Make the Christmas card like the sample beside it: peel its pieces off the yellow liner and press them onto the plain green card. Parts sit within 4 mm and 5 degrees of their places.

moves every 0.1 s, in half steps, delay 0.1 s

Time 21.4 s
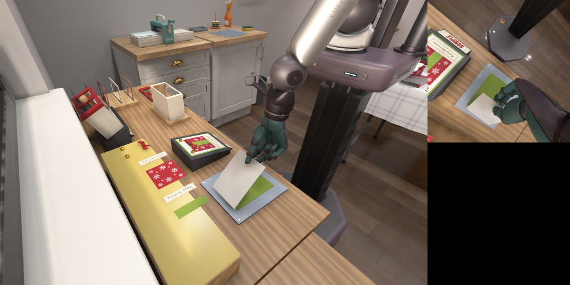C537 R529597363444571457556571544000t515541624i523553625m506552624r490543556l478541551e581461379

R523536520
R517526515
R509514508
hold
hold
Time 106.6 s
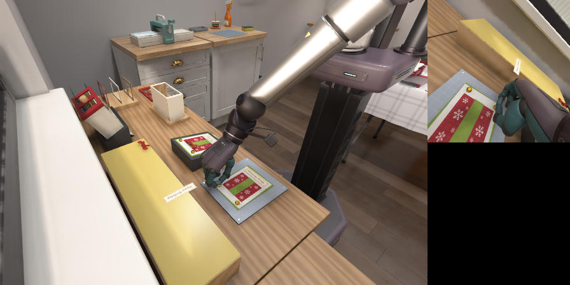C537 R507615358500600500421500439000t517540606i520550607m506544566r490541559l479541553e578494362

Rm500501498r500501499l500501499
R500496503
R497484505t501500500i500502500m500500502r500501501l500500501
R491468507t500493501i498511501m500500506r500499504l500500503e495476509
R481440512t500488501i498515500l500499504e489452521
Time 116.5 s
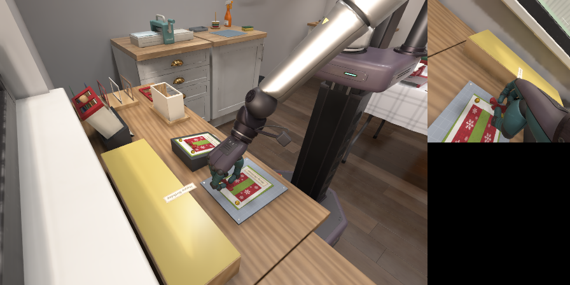C537 R513611351500600500421501439003t518533606i518558608m507544564r490541558l478541552e584489362

hold
hold
R501498502
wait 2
R510508510e514516492
R518518516
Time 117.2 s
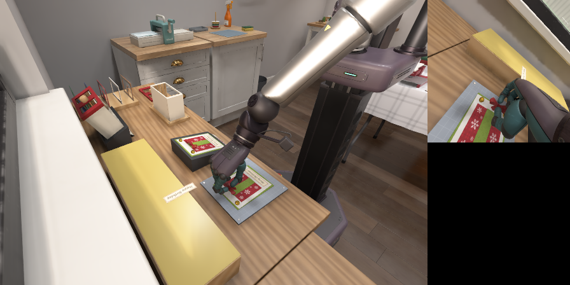C537 R513612351500600500421500439003t517533606i518558608m507544564r490542557l478541552e585490361

R520526520
R515524516
R509520511
R505514506t500501499i501497498
R502508503i500499500
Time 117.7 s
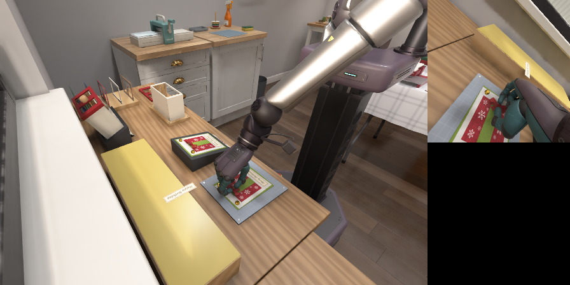C537 R517617354500600500421500439003t517533606i518558608m507544564r490542557l478541552e588496359

Rt500499500i500501500
Rt500496501i499503500
Rt500495502i499504500
hold
Rt500497500
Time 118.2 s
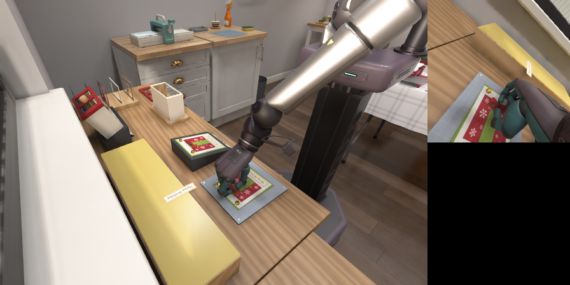C537 R517618354500600500421500439007t517530607i518562608m507544564r490542557l478541552e588496359

Ri500501500
R500498503
R500490503t500498500
R498482501t500504500i501495500m500499510r500498509l501498507
R498482501
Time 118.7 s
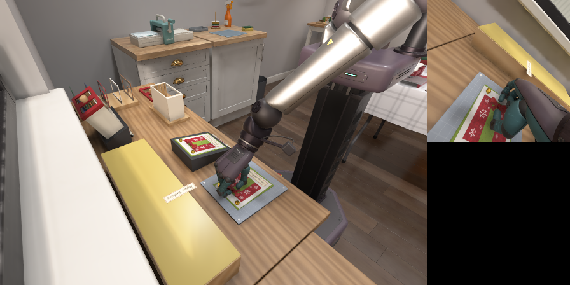C537 R517617354500600500421501439011t518528606i518563608m507544564r490542557l478541552e588495359

Ri501495500
Rt500503500i500495500l500500502
Rt500503500i500495500
Rt500503500i500495500
Rt500503500i501496500
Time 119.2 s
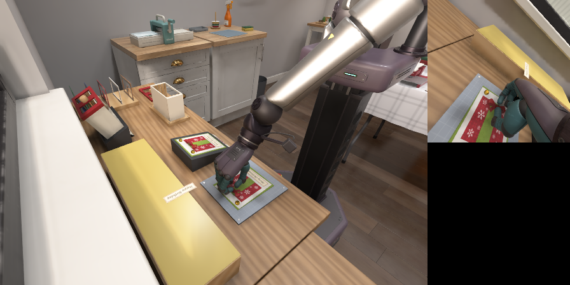C537 R517615354500600500421501439000t518534606i519555608m507543574r490540566l479539559e588494360

Rt500503500
R500500503t500504500
R500506503
R500510503t500504500
R501514502t500505500
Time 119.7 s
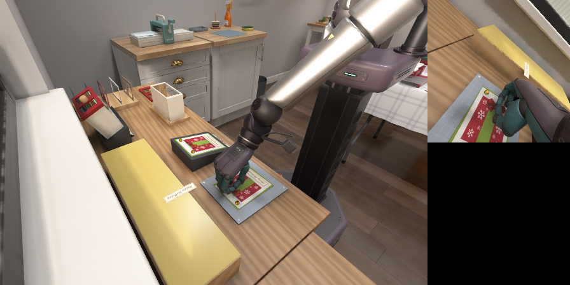C537 R516616354500600500421500439000t518539607i520551608m507543574r490540566l479539559e588495359

R502514503t500501499i500498499
R502514503t500503498i500496498m500500497r500500498l500500498
R502512503t501502498r500500497
R502498503m500500497l501500497
R504486505m500500497r500500497
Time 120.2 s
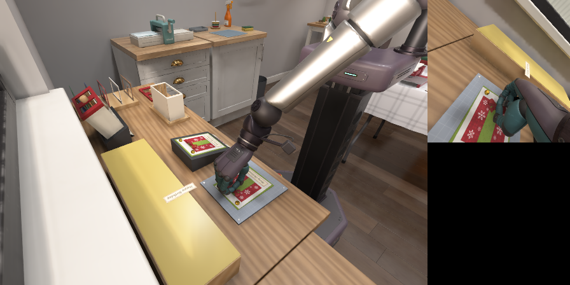C537 R516616353500600500421500439000t517540605i520550606m507544572r490540564l478539558e587495359

R504484505m500500497r500500497l501501498
Rm500500497l500500498
R500492503m500500497r500500497l500500498
Rm500500497r500501497l500500498
Rm500500497l500501498
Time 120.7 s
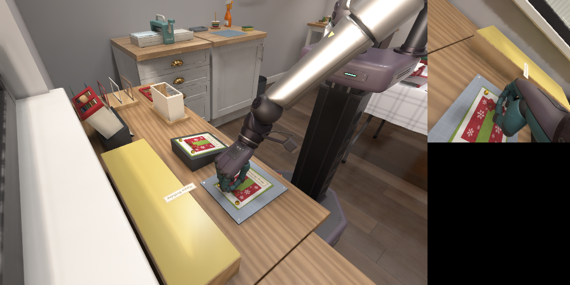C537 R517614354500600500421500439000t518539606i519550607m507544567r490540560l479540554e587493360

Rm500501498
Rr500501499l500501499
Rt500502500i500498500m499500500r500501500
Rm499500502r500501501l500500501
Rr500500502
Ri500499499m500500502l501499502
Rm500500502
hold
Rm500500501
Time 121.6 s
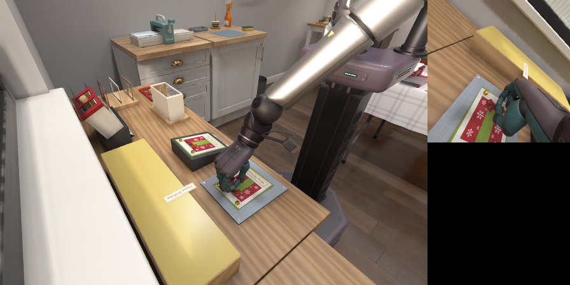C537 R516614354500600500421500439000t517539606i519551608m506544568r490541560l479540555e587492360

R500492503t500500499i500501499m500500501r500500501
R500478503t500493501i499510500m500500502r500500502l500500502e507486502
R501458512t499486499i498518500m500501504r500499505l500499504e509466508
R506436523t499482501i497521500r500499505l500499504
R511422540i498515500m500500502r500499503
R515416557t500492501i499507500m500499503r500500502l500500502
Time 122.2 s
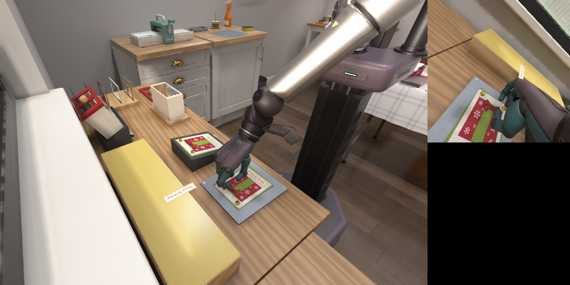C537 R517607356500600500421500439018t516524607i517570608m506545571r490540565l479539559e589484363

R519416569t500497500
R520420571e511426540
R518430565e511434537
R514448547500500500500e509450531
R509468531e505466522
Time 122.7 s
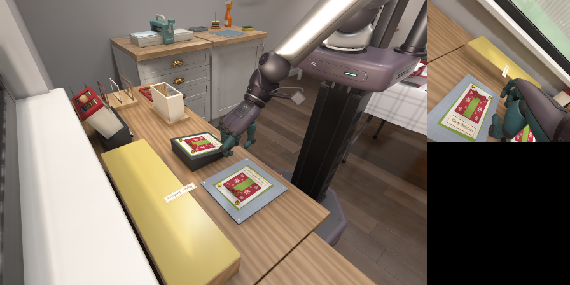C537 R521590369500600500421500439024t516519607i516574608m506544574r490540566l478539560e591468371

R504484518
hold
hold
hold
hold
R504508499t501504500i501495500
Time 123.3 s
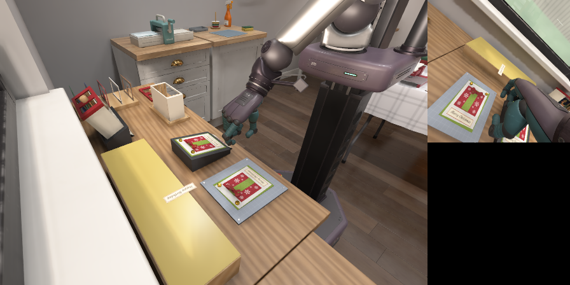C537 R521587372500600500421500439024t516519607i516574608m506544574r490540566l478539560e591466372

R508522497
R513538490i500495500
R514552486t500503500i500495500
R518558484i501495500e512562460
R519562482t500503500i501495500e515566460
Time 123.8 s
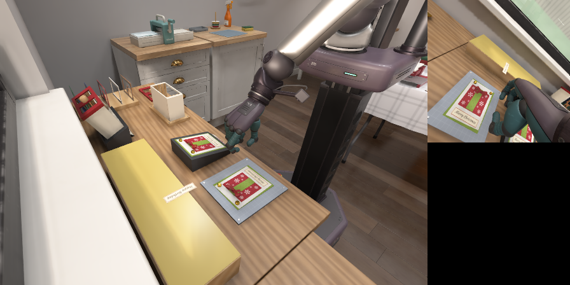C537 R524595369500600500421500439015t517525607i517567608m506544574r490540566l478539560e592474367

R519562482t500503499i500495500e517566464
R519562482t500503499i500495500e515566468
R519562482t500503500i500495500e518564471
R519560485t501503500i501495500e516562475
R516556488t501504500i501495500e514558479
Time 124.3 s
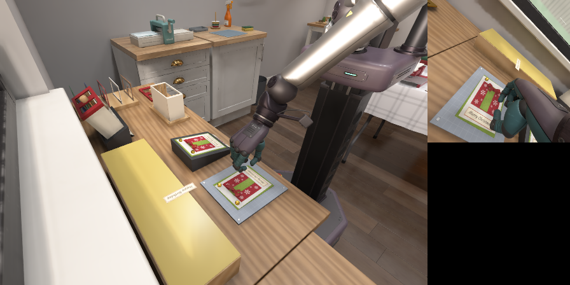C537 R528609365500600500421500439007t517529606i518559608m506544574r490540566l478539560e596488360

R513550490t500504500i500495500e514552482
R508540494t500504500i501495500
R503532498t500504500i501495500
R501524502t500504500
R501518502t500504500
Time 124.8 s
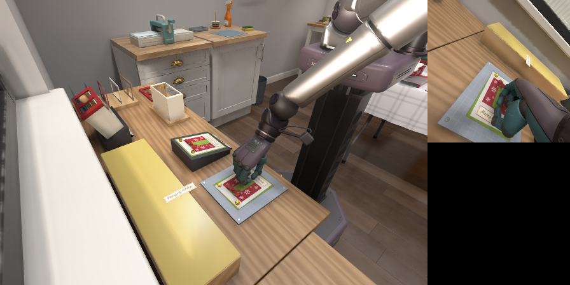C537 R529618363500600500421500439000t518535606i520552607m506544574r490540566l478539560e597497357

R502512503t500503500
Rt500503500
Rt500503500
Rt500504500
R504502505
R504494505
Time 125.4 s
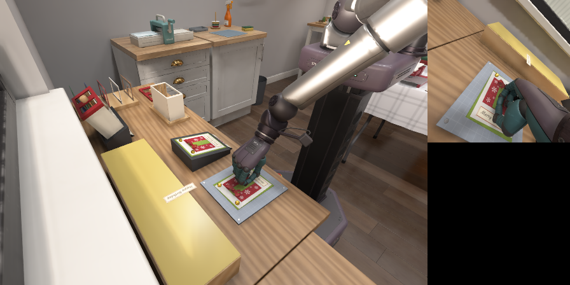C537 R529618363500600500421499439000t517540606i520551607m506544574r490540566l478539560e597498357

R502476506t500499500i499501501
R498456507t500502499i500498499r500500499l500500499
R490434513t500497500i499503499e496436518
R485422520t500489502i498514501e490424526
R478414527t499482501i498517500r500500501l501500500e482416535
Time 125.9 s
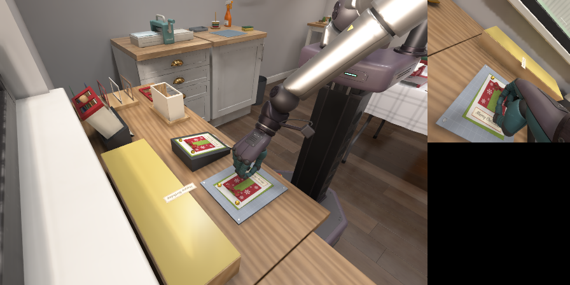C537 R528608364500600500421500439000t517536607i519556607m506544574r490540565l478539559e596488360

R474410531t499484501i498518500e478408543
R470410534e477412549
R472414532t500495499i499506500
R478432527
R485452520
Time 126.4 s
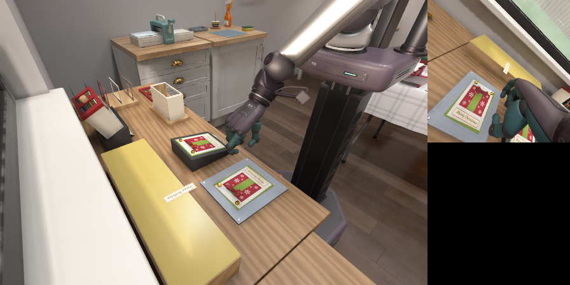C537 R522590371500600500421500439024t517520607i516574608m506544574r490540566l479539559e592469370

R491474512
hold
R500496503
hold
hold
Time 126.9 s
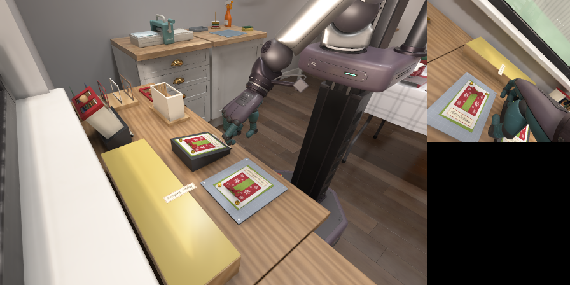C537 R521587372500600500421500439025t517519607i516574608m506544574r490540566l479539559e591466373

R500498503
hold
hold
hold
hold
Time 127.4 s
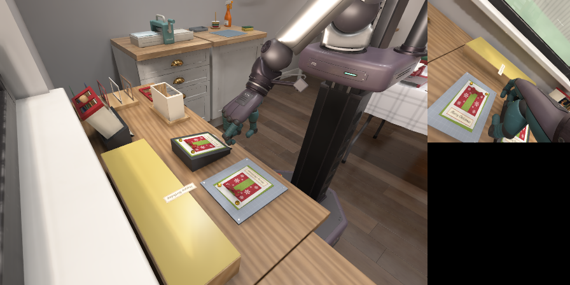C537 R521587372500600500421500439025t517519607i516574608m506544574r490540566l479539559e591466373

done
